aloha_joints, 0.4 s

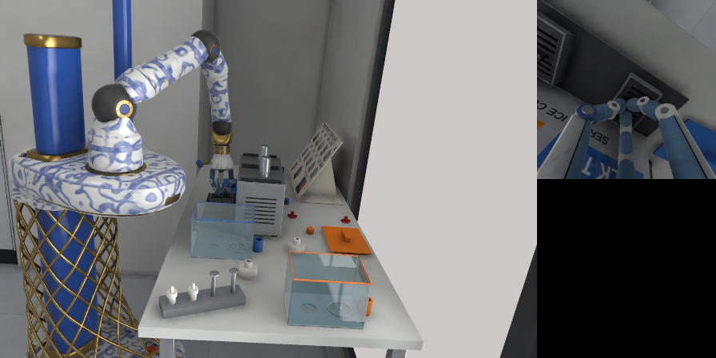R joints -74 55 15 101 -34 34 -8, 125 443 782, 10 -8 -99, -51 85 -12, 3, tips 0 -9 145, 9 5 145, -9 4 145. Torso joints 581. Base. Camera 915 -807 1349, -41 85 -32, 88 46 9
[-1.285, 0.966, 0.256, 1.759, -0.600, 0.586, -0.139, 0.02, 0.000, -0.009, 0.145, 0.009, 0.005, 0.145, -0.009, 0.004, 0.145, 0.581, 0.000, 0.000, 0.000]

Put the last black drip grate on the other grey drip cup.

[-1.172, 0.966, 0.312, 1.813, -0.587, 0.477, -0.217, 0.00, 0.000, -0.001, 0.141, -0.003, -0.001, 0.138, 0.002, -0.001, 0.139, 0.581, 0.000, 0.000, 0.000]
